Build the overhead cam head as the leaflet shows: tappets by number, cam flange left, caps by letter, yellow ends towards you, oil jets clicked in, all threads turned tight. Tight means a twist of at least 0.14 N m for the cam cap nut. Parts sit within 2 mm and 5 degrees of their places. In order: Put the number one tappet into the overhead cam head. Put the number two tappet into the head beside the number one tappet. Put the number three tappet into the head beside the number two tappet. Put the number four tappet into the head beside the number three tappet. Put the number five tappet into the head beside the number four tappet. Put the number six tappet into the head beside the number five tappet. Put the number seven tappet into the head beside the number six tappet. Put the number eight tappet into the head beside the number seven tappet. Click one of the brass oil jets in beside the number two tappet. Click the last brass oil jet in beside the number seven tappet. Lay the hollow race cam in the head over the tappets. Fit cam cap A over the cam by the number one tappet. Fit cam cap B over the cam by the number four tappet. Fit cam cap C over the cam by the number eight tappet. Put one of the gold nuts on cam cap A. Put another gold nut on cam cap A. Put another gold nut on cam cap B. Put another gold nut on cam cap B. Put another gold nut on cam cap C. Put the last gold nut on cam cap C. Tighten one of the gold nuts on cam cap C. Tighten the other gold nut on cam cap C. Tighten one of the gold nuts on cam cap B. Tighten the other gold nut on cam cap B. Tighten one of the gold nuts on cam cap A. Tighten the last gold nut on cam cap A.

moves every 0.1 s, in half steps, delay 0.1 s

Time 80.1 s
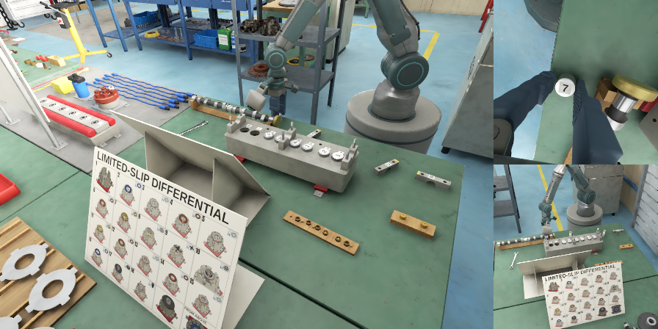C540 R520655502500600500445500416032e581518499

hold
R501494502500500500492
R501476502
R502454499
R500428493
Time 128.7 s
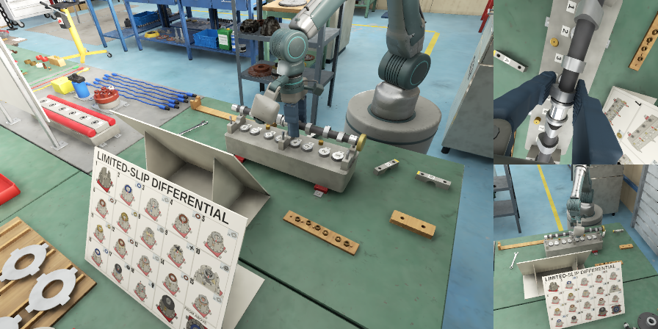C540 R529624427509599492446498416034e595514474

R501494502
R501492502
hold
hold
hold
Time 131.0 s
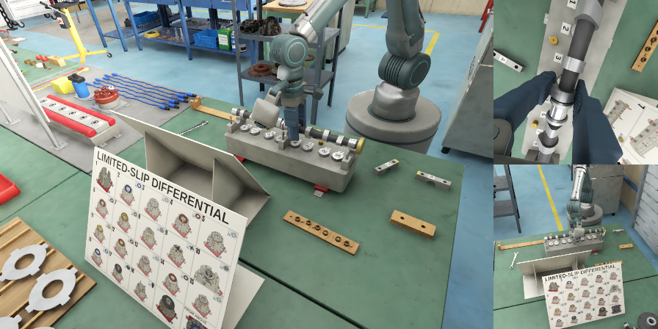C540 R529627427509599491447497415034e594514474

R502500503500500503500
R501504502
R501506502
R503506500
R503502500
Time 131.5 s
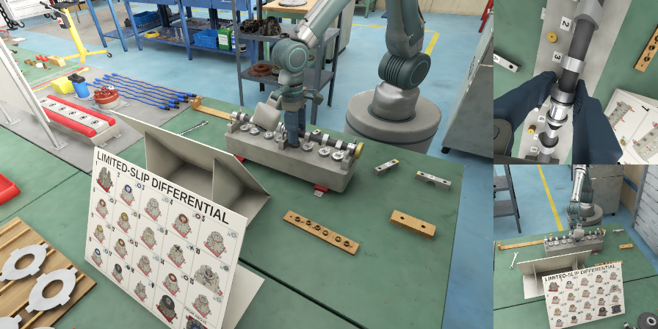C540 R529631428507599490447495415034e593515474

R504500502
R502496503
R502494503
R501492502
hold
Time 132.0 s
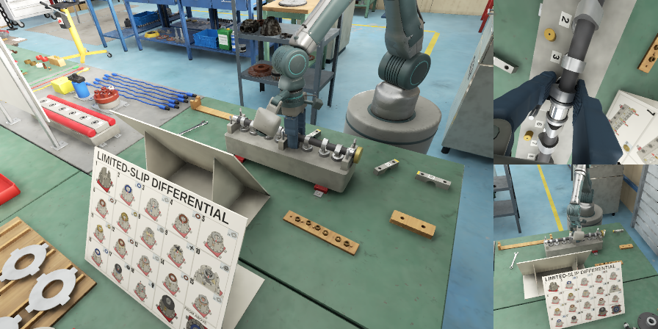C540 R529635428507599490447495415034e592515473

hold
R503498500500500500514
hold
hold
hold
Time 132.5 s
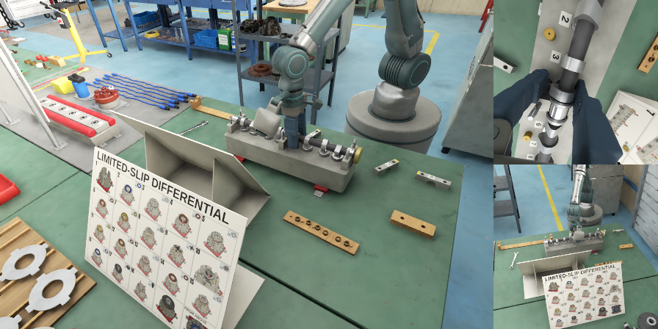C540 R529635427507599489447494415048e591516473

hold
R502500499
R500496497
R500480497
R502464499
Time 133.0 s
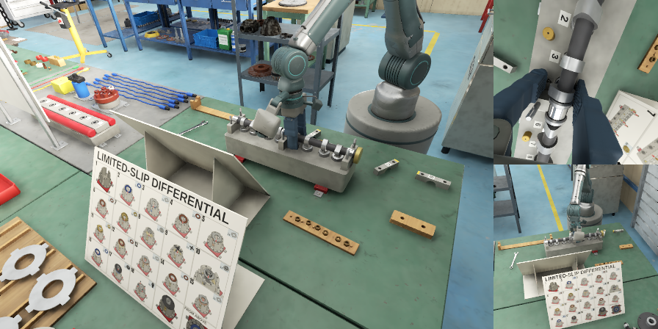C540 R528635427507599490447495415048e591516472

R503454500
R504448502500498500500
R506438513500484503500
R511436529499468506493
R519456543499452506500
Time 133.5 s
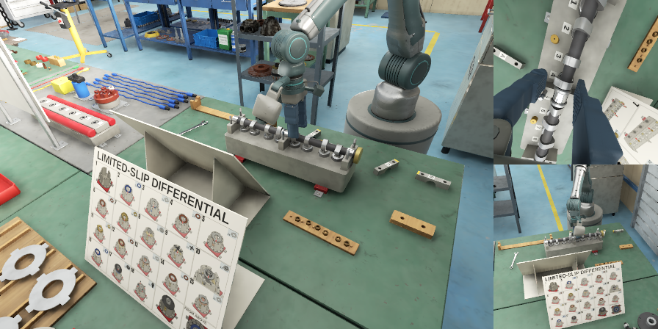C540 R528623428507599490452494413048e597513476

R524480554500438507487
R526490557500434507500
R532490558500434507494
R535496559502432506500
R536506561502432506500
